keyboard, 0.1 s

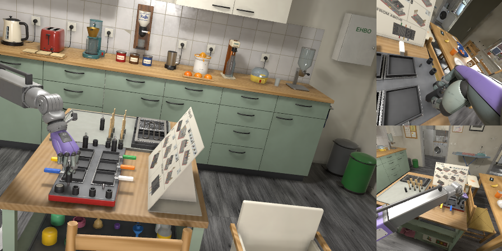R -307 624 1086, 0 100 0, 76 0 -65, 14, tips 15 32 122, 24 60 122, 6 61 123, -8 28 64, -17 31 56. Base. Camera 1580, 6 34 94, 99 -17 0

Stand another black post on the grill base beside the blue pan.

> f3 x14
